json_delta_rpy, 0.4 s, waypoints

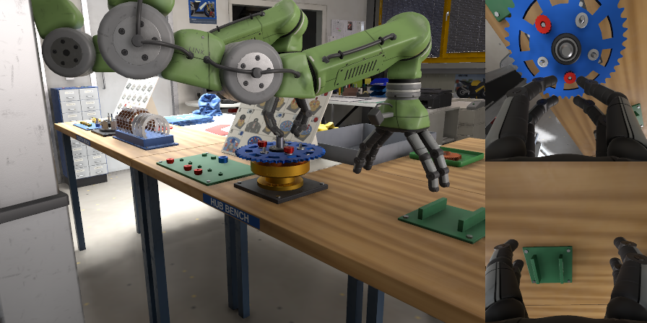R 461 -403 960, 0 -1 -100, 16 99 -1, 126, tips 19 -81 143, 18 80 143, -18 81 143, -18 -81 143. L 485 -115 1017, 0 1 -100, 80 -60 0, 29, tips 19 23 147, 18 -22 147, -18 -20 146, -18 20 147. Base. Camera -272 -695 1183, 70 67 -25, 69 -72 -3

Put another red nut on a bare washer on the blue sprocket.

{"right": {"position": {"x": -1.1, "y": 0.7, "z": 0.6}, "rotation": {"roll": 0.1, "pitch": 0.1, "yaw": 0.0}, "thumb": {"thumb_x": 0.0, "thumb_y": -0.5, "thumb_z": 0.1}, "index": {"index_x": 0.0, "index_y": 0.7, "index_z": -0.2}, "middle": {"middle_x": 0.0, "middle_y": -0.4, "middle_z": -0.1}, "ring": {"ring_x": 0.0, "ring_y": 0.2, "ring_z": 0.5}}, "left": {"position": {"x": -12.3, "y": 135.4, "z": -4.3}, "rotation": {"roll": 0.1, "pitch": 0.0, "yaw": 28.1}, "grip": 0.28, "thumb": {"thumb_x": -0.3, "thumb_y": 2.7, "thumb_z": -0.2}, "index": {"index_x": 0.0, "index_y": -4.1, "index_z": -0.5}, "middle": {"middle_x": 0.0, "middle_y": -4.9, "middle_z": -0.3}, "ring": {"ring_x": 0.0, "ring_y": 5.7, "ring_z": -0.3}}, "base": {"forward": -0.3, "left": 0.0, "turn_left": 0.0}}
